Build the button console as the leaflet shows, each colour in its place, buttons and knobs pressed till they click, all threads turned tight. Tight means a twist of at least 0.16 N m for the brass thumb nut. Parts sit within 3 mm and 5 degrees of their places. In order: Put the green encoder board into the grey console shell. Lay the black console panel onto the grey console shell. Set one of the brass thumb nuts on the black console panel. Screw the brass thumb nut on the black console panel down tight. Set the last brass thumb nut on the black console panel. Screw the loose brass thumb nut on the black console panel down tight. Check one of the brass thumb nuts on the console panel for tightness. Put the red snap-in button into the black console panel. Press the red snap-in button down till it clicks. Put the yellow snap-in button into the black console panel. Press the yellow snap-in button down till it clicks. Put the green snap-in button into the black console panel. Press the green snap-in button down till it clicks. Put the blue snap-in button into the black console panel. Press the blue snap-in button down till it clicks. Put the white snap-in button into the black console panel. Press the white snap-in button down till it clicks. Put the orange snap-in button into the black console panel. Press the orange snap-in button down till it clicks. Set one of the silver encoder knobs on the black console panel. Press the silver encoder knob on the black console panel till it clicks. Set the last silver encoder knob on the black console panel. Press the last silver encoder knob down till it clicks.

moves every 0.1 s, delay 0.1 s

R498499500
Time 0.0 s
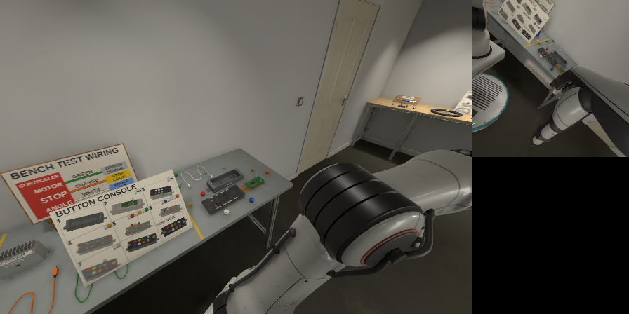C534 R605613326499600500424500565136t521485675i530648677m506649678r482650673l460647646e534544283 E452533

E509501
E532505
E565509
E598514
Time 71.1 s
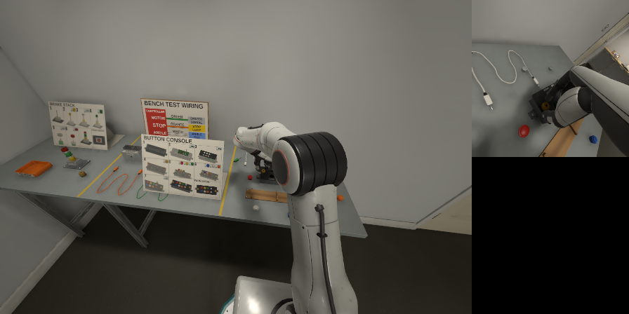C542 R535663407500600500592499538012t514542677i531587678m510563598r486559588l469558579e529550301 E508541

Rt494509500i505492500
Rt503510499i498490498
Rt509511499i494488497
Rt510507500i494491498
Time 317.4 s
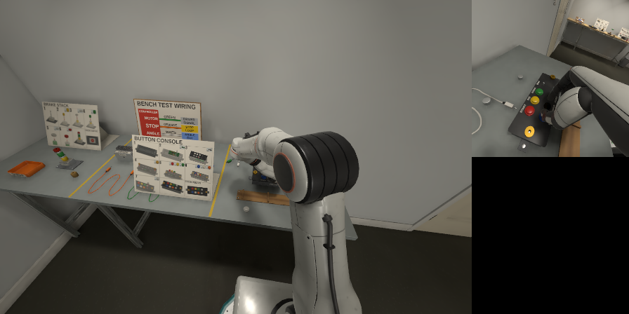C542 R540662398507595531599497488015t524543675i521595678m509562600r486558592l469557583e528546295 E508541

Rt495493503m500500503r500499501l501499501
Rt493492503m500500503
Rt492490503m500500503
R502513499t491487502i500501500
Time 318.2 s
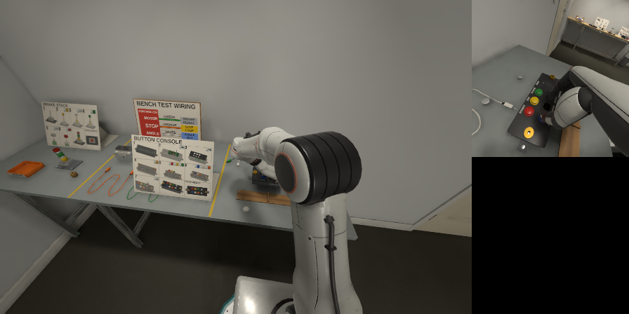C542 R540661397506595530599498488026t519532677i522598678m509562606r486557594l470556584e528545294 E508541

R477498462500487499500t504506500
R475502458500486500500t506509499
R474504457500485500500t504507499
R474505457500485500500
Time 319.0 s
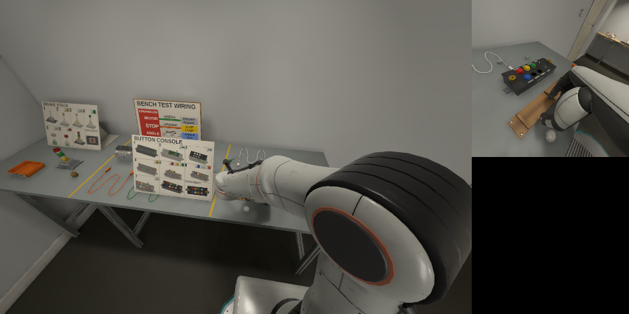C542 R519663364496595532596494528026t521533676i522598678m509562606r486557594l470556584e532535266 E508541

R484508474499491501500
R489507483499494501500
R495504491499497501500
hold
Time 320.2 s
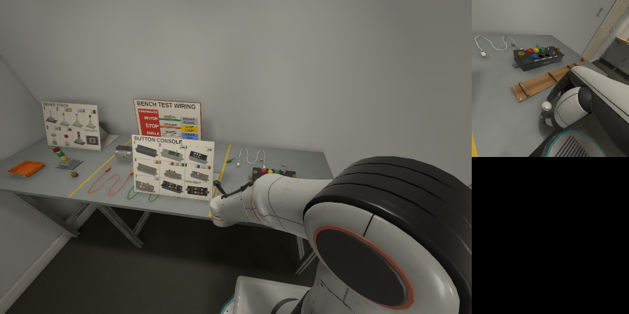C542 R510674354490595528590497543019t521537677i522592678m509562606r486557594l470556584e530535266 E508541

Rt500504500i500495500
Rt500505500i500495500
Rt500505500i501494500
Rt500503499i500497499m500500499
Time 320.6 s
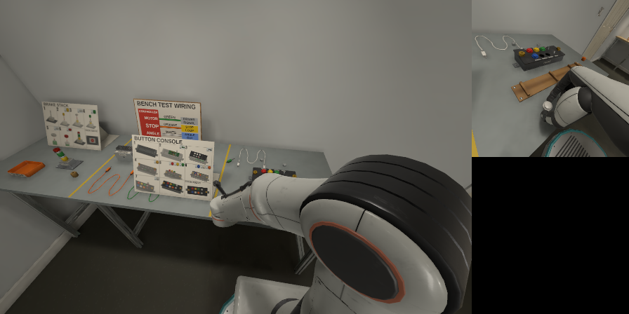C542 R510674354489595528590497543013t521540677i522587678m509562606r486557594l470556584e530535266 E508541

Rt500506498i501494498m500500497r500500497l500500498
Rt500510497i501490496m500499495r500500496l501500496
R502499500t501511497m500500495r500500496
R505490505500499499500m500500495r500500496l501501496
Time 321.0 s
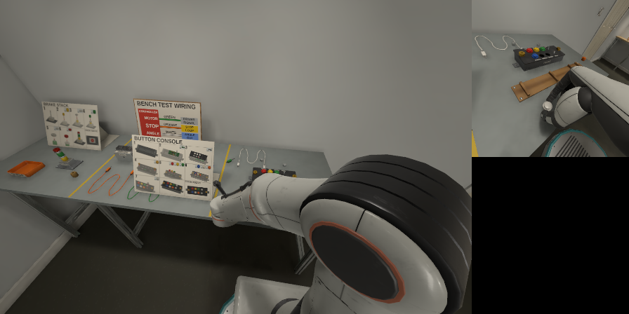C542 R510675354490595528590497543012t521541676i522585678m509562603r486557591l470556582e530535266 E508541

R510480511500498499500t501510498i501493498m500500495r500500496l501501496
R518474521501496500500t501508499m500500496r500501496
R525475529501493500500t501505499i501496499m500500496r500501496l500501497
R529477534501492500500m500500496
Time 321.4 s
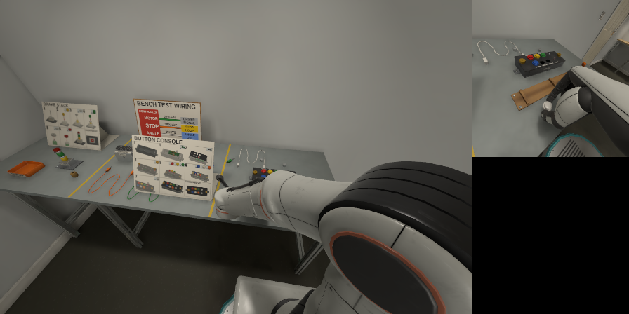C542 R514668359489595528589497546011t521541676i522585678m509562597r486557586l470557577e534534262 E508541

R529480535501493499500t501507499i501495499m500501497r499501498l500501498
R529483536501493499500t501508498i501493498m500501497r499502498
R531486537501492499500t501509498i501492498m500501497r500502498l500501498
R532488538502492499500t501509498i501491498r500501497l500501498
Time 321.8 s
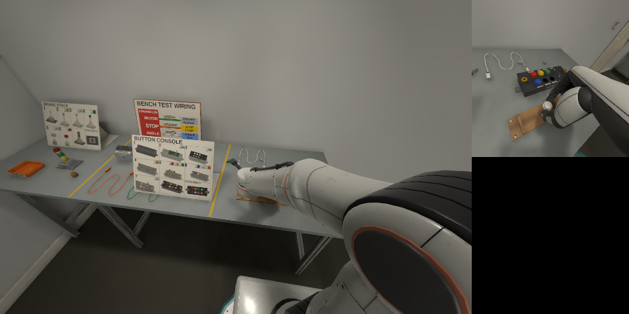C542 R526659375486595526582497557012t521542677i523586678m510563593r486558583l470558575e538534261 E508541

R530491536502493499500t501510498i501490497r500501497
R528496533502493499500m500500499r499502498
R525501529501494499500
R518507522501496500500
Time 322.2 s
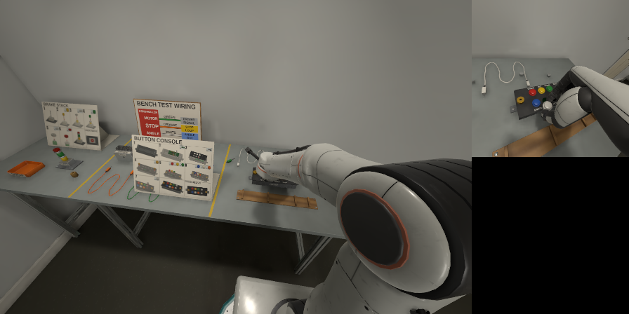C542 R538656391483595525575496567012t521542677i522586678m510564590r486560580l469559573e539535268 E508541

R511510513502498500500
R505507505
R501501500501500499500
R499499499t501509498i501492498m500501499
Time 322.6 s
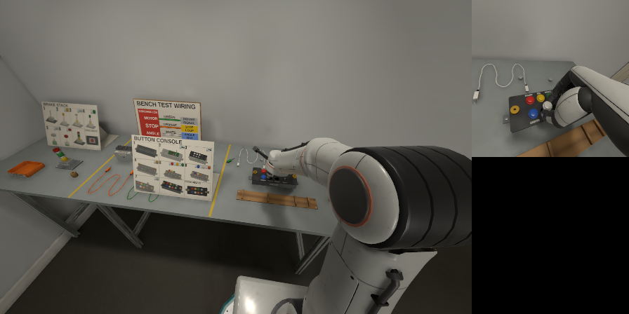C542 R544660398481595524571496570012t521542677i522586678m510564590r485561580l469559573e540536274 E508541

Rt501506499i500495499
Rt501505499i500496499m499499502r500499501l501499501
Rm499499504r500499503l501499502
R500503498m500499504r500499503l501499503
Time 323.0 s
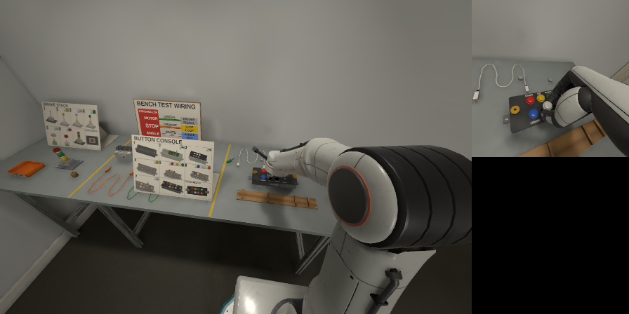C542 R543660398482595525571495570013t521542677i522586678m509564589r485561580l469559573e540536275 E508541

R500508498500500501500m500500503
R499511498
R500511499
R500507499
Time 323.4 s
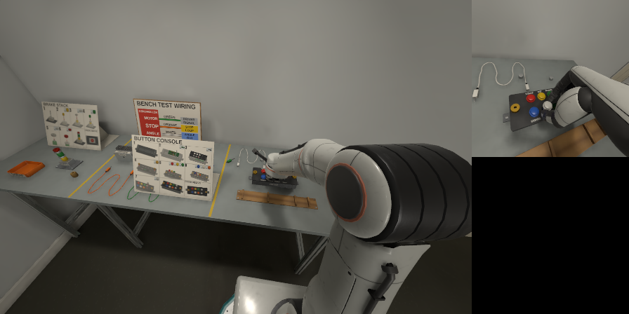C542 R543663397481595524572496570012t521542677i522587678m509563594r486560583l469558576e540537276 E508541

hold
Ri501493498
Rt500506499i501492498m500500499
Rt500507499i501491498m500500498r500501498l500501499
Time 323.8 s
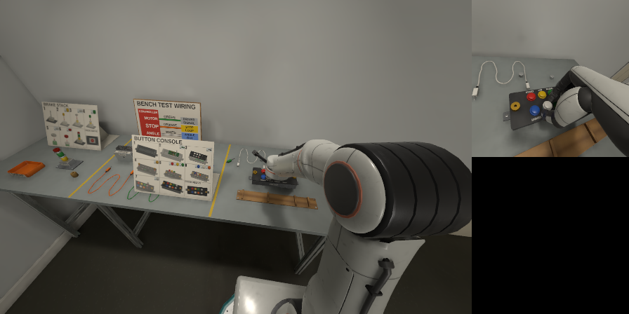C542 R543664397481595524571496570012t522542676i522587678m509563594r486560583l469558576e540537278 E508541

Rt500503499i501496499m500500499r500500499l500500499
Rt500499500i500501500m500500501r500500501l500500501
R500501499r500499501l500499501
Rt500498500i499502500
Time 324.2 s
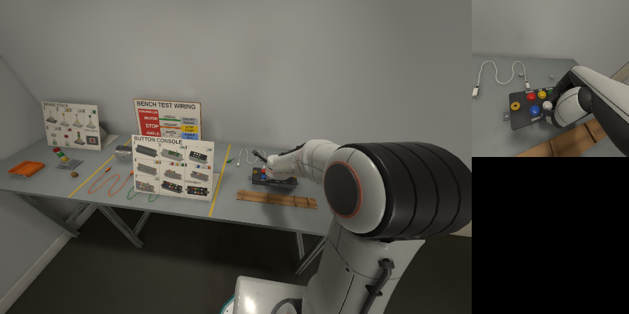C542 R543664397481595524571496570012t522542676i522588679m509563593r486560583l469558575e540537278 E508541

R500500500t500497500
R500499500t500496500i500502499
R500496499t500494500i500503499
R500492499t500494501
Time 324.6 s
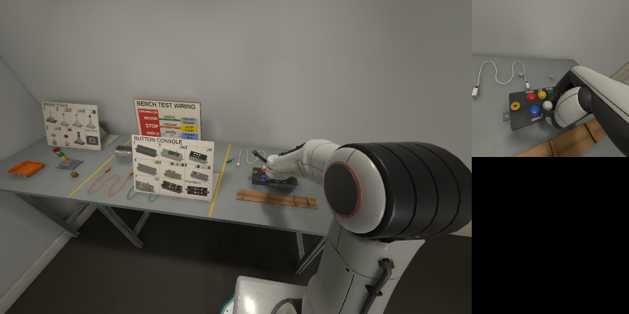C542 R543664397481595524571496570014t522541676i522590678m509563594r486559584l469557576e540537277 E508541

R499489498t499499500i499504500m500500503r500499503l501500502
R495489495t500502500m500499507r500497504
R491493490t500503500i500501500m500499507r500497505l501500502
R488498486t500502500m499499507r500498504l500500502
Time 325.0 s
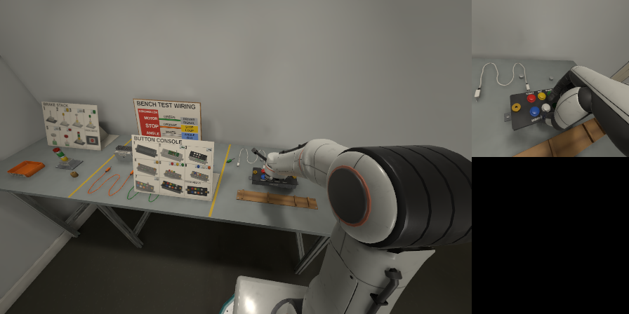C542 R542660396481595525571496570020t522537676i521594678m509562597r486558586l469557577e540536274 E508541

R489505487m499500503r500500503l500500502
R494512493m500500503r500500503l500500502
R500516498m500501503l500500502
R500518498r500501502l500500502
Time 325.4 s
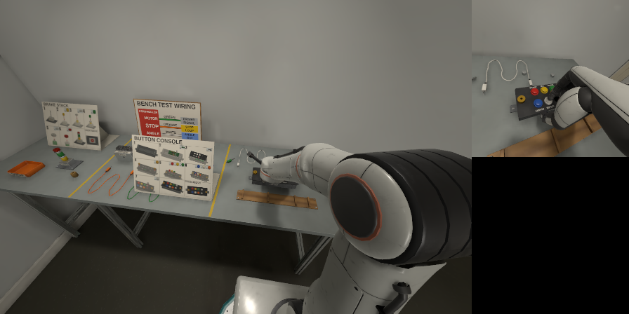C542 R538662392482595525572495570018t522539676i522594678m509561603r486556591l469557580e539536272 E508541

R499520497i499501501r500501502l500500502
hold
Ri498503502l501499501
Rl501499501
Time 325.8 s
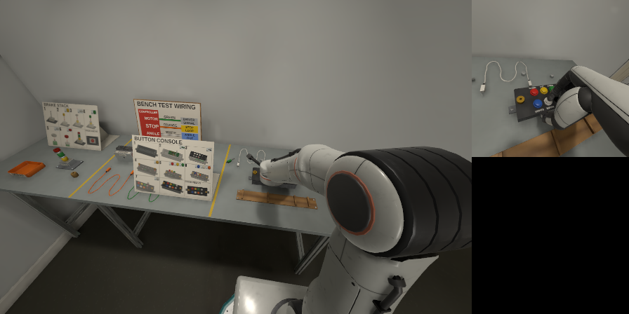C542 R538663393483595528572492569017t522539676i522592677m509562605r486557593l469557582e538536274 E508541

R499518497i498504502l501499501
R499512498t499495500i498511502l501499501
R499500498i498512502l500499501
R507491496497501503500i498513502
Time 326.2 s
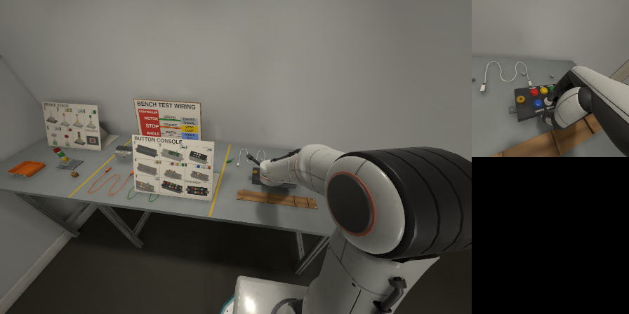C542 R538662393483595527572492569018t522538676i522592677m509562605r486557594l470556583e539536273 E508541

R522487492498505502500t500499500i499510501l500500501
R535489487499509501500i500499499
R542495484500511501500i501495499
R546498483500512501500
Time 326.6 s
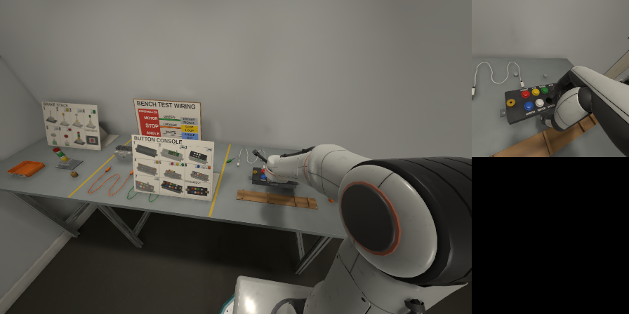C542 R546658389484595526576496564028t521534676i521604679m509562606r486557594l469556584e540535267 E508541

R545500484500512500500
R544501484500512499500
R545502483500512499500
R545502483500512500500
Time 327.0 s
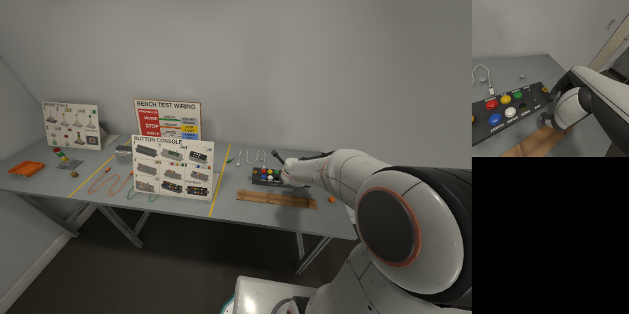C542 R567658383487595529587496550026t521534676i521600678m509562606r486557594l470556585e542534264 E508541

R547503483500512499500
R546504483500513499500
R544505484500513499500
R545505484500512499500
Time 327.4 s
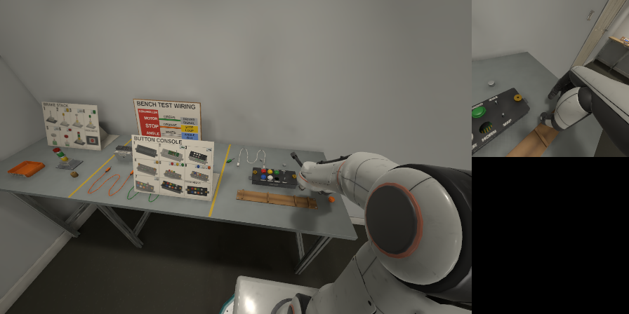C542 R587660376492595531594497534026t521534676i521600678m509562606r486557594l470556585e544534264 E508541

R545506484500512499500
R542506484500512499500
R538507486500511499500
R532508489500509499500
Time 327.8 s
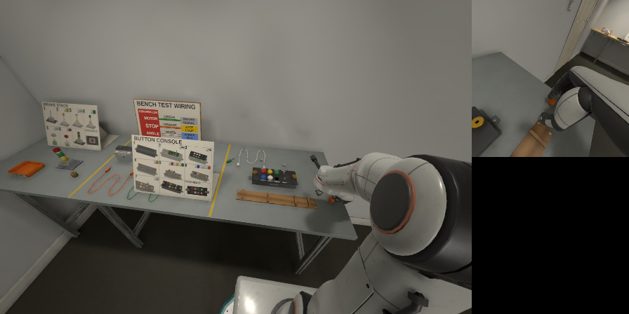C542 R606663370497595532599497517026t521534676i521600678m509562606r486557594l470556585e548535267 E508541

R523510492500506498500
R513507495500504498500
R504503498
hold
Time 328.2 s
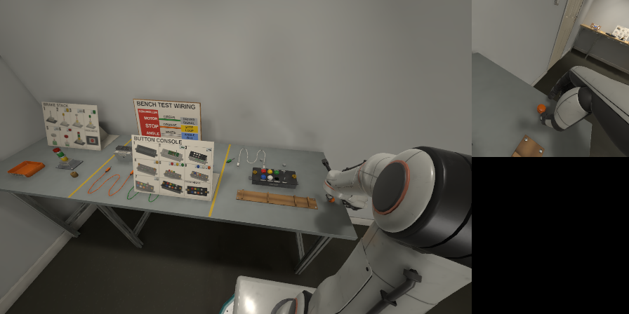C542 R617667366501595532600497507026t521534676i521600678m509562606r486557594l470556585e551536271 E508541

hold
R500499500
R499504502t500504500i500494499
R498512507
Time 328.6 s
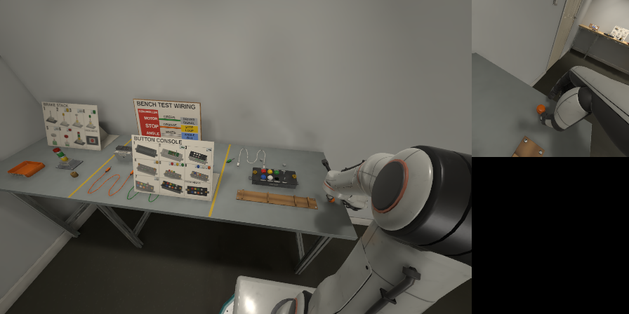C542 R617667366502595532600496506026t521534676i521600678m509562606r486557594l470556585e551536272 E508541

R498517509i500495500
R499517507t500503500i500497500
R499511503t500503500i500496500
R500504501t500503500i500495500
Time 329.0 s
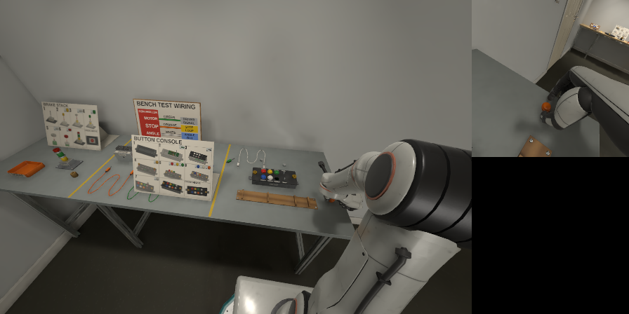C542 R617673369502595532600496506019t521538676i522594678m509562605r486557594l470556585e554539278 E508541

Rt500504500
Ri500496500
Rt500504500i500495500
Rt499500500i500498500
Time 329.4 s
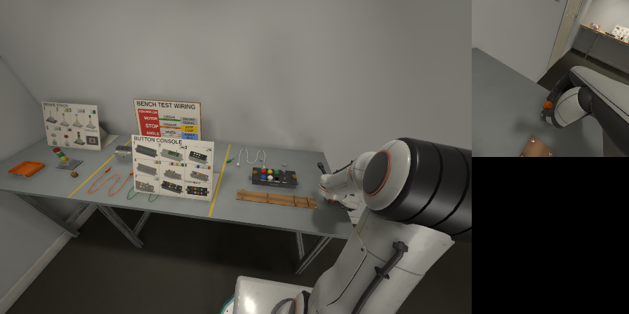C542 R617675370502595532600496506013t522542676i522590678m509562606r486557594l470556585e554539280 E508541

Rt500503499i500497499m500500499l501500499
Rt501507498i501494498m500500496r500501497l501500497
Rt501510497i501491497m500499495r500500496l501501496
R496494501501499500500t501509498m500500495r500500496
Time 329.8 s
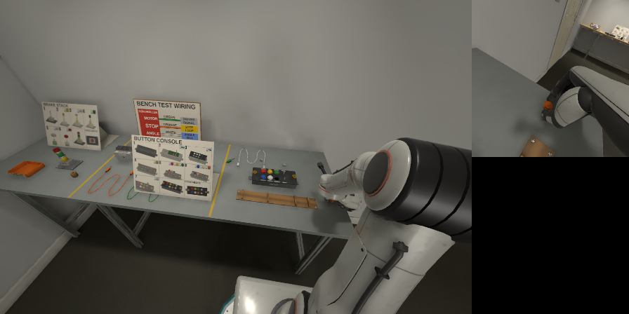C542 R617675370502595532600496506011t521543676i522588678m509562604r486557593l470556583e554539280 E508541

R489485504501497500500t501509498i501491498m500500495r500500496l501501496
R478478508500494500500m500500496r500500496
R466477513499490500500t501510498m500500496r500501496l500501497
R459479517500488500500m500500496r500501496l500501497
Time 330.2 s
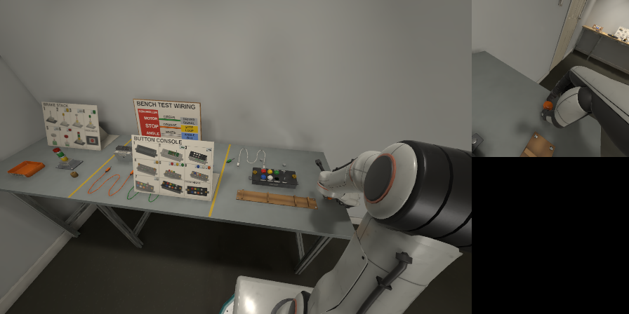C542 R612669372500594533599496511011t521543676i522587678m509562598r486557587l470557578e551537275 E508541

R456482519500487500500
R456485519500486501500i501491497m500500496r499501496l500501497
R455486520500486501500
R455488520500486501500m500501496r499501497l500501497
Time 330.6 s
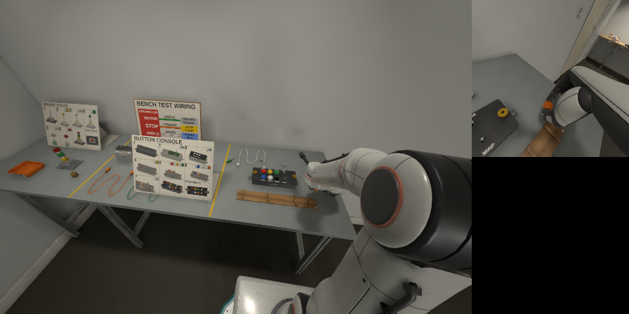C542 R593661379495595532596495529010t521543676i522588678m509563594r486558583l470558575e546535269 E508541

R454490520500486501500
R454492520500486501500m500501498r500502498
R454494520500485501500
R457497519500486501500
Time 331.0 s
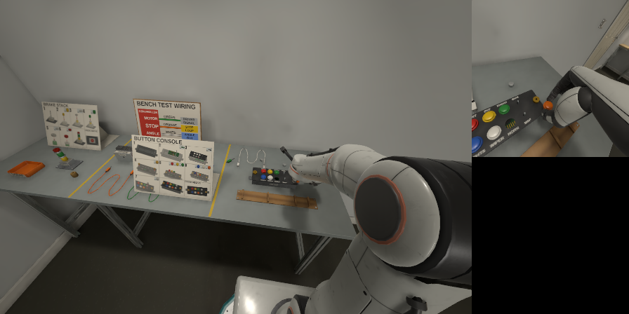C542 R572657388489595530588495548011t521543676i522587678m509564590r486559580l469559572e543535268 E508541

R460501518501488501500
R467505515501490501500
R478510510500493501500
R489510504500496501500
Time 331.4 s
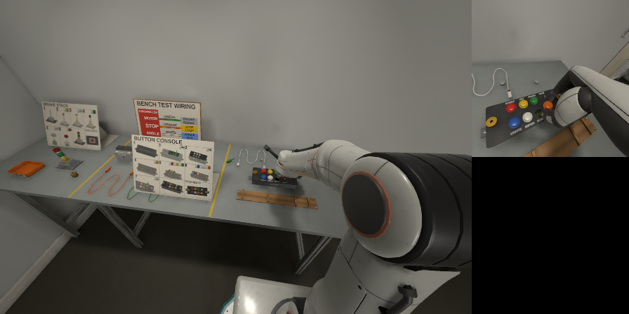C542 R555657395484595528578495563011t521543676i522587678m509564589r486560579l469559572e542536271 E508541

R496505501
hold
hold
hold
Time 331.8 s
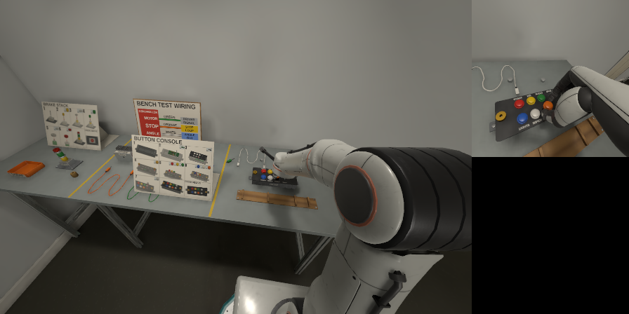C542 R551660397482595527576496565011t521543676i522587678m509564589r486560579l469559572e541536274 E508541

hold
R501505499500499501500
R502511499
R502512498
R500509499
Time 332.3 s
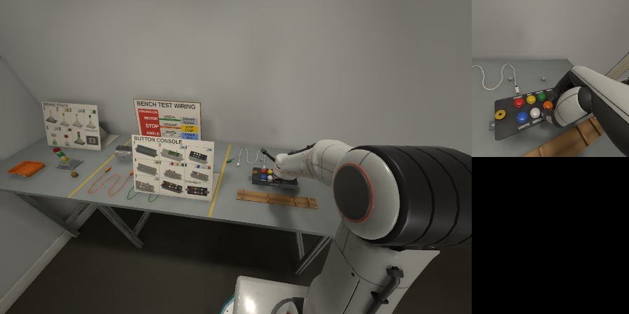C542 R552662397481595527575496566011t521543676i522587678m509564589r486560579l469559572e542537275 E508541

R500504499
hold
hold
hold
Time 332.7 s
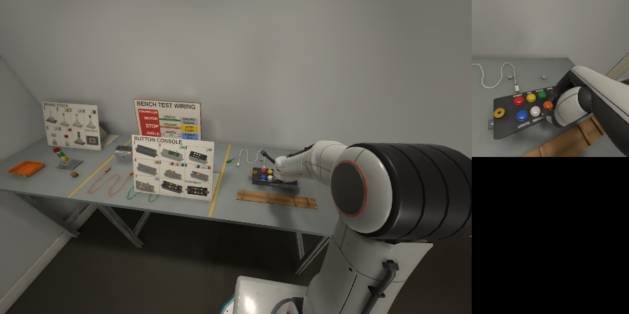C542 R552664397481594527575497566011t522544676i522588678m509564589r486560579l469559572e542537277 E508541

hold
R501502499
hold
R501502500
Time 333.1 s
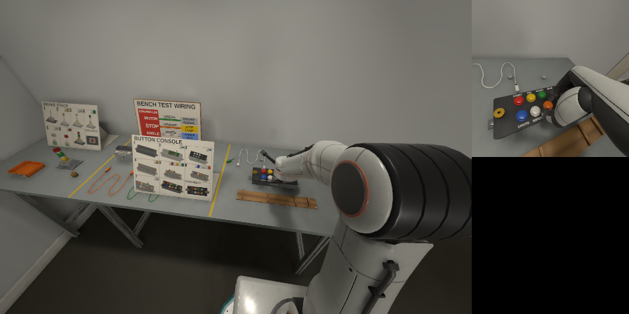C542 R552664396481594527575497566011t522544676i522588678m509564589r486560579l469559572e542537277 E508541

R500502501
R500502500
hold
R500502499
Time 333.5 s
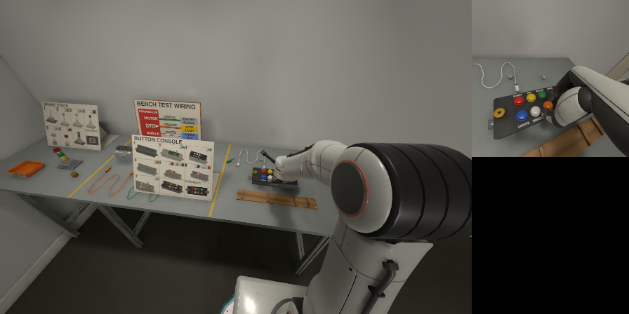C542 R552664397481594526575497566011t522544676i522588678m509564589r486560579l469559572e542537277 E508541

hold
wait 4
R501502498
R501502499
R502502500
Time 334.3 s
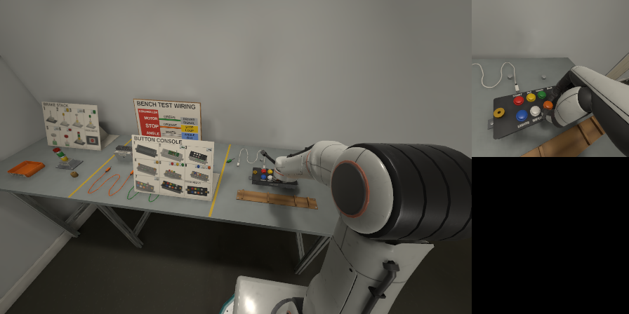C542 R552664396481594527575497566011t523544676i522588678m509564589r486560579l469559572e542537277 E508541

R501502501
R500502501t499509498r499501500
R499502500
R499502499
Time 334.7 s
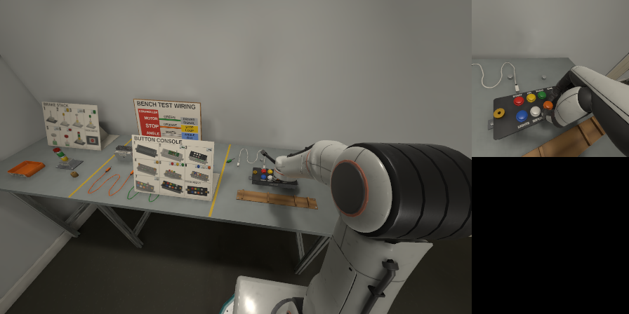C542 R552664397481594526575497566011t522544676i522588678m509564589r486560580l469559572e542537277 E508541

hold
R500502498
R501502498
R501502499
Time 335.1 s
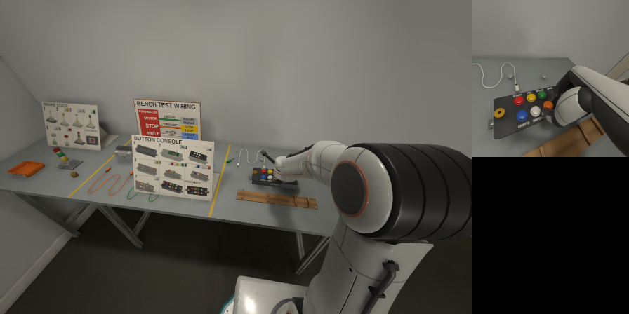C542 R552664396481594527575497566010t522545676i522589678m509564589r485561580l469559572e542537277 E508541

hold
hold
R500499500500500500500
hold
R501500499
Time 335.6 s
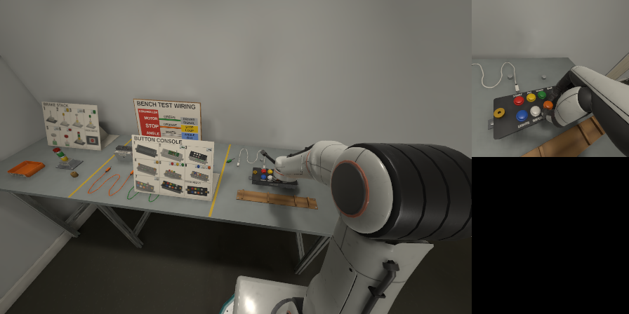C542 R552664396480594526575497566011t522544676i522588678m509564589r485561580l469559572e542537277 E508541

hold
R500499499
hold
hold
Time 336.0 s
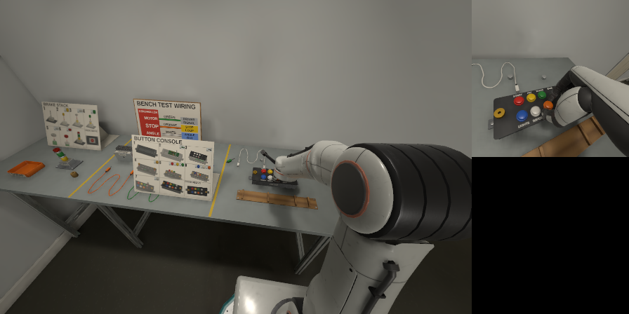C542 R552664396481594526575497566011t522544676i522588678m509564589r485561580l469559572e542537276 E508541

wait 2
R501500499t500504499i501495499r501500500l499500500
R501501500t501500500i500499500
R501502500501500499500t500499500i500501500
Rt500498500i500502500
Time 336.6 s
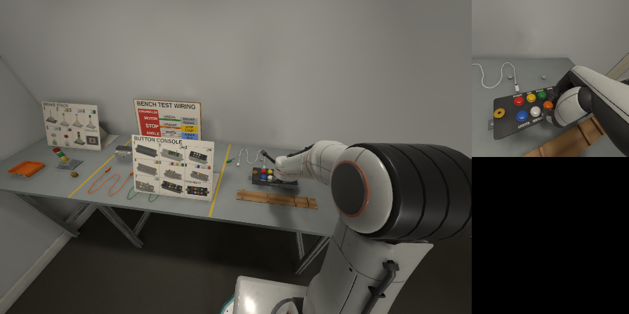C542 R552664397481594527575497566012t521543676i522589678m509564589r486560580l468559572e542537277 E508541

R500502499t500498500i500502500
Rt500497500i500502500
Rt499496500r499500500l501500500
hold
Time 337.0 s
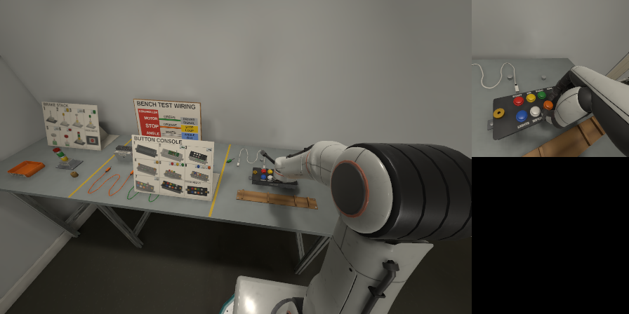C542 R552664396481594527575496566014t522543676i522592678m509564589r486560580l468559572e542537277 E508541

Rt499495501
hold
Rt499495501
Rt498494501
R499500499
hold
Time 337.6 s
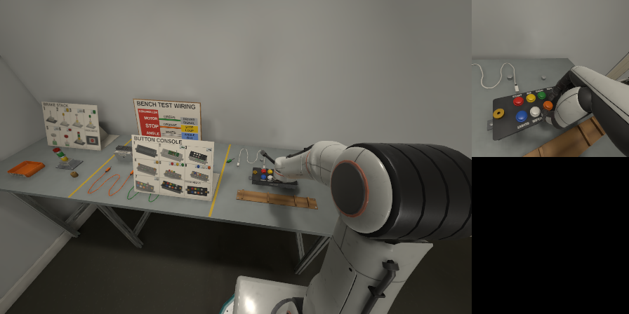C542 R552664397481594527575496566015t522542676i522592678m509564589r486560580l468559572e542537277 E508541

R500497499t498494502
R500493499
R498489497t499498501
R495489494t501503500i500501500m500497505r501499502l500499502
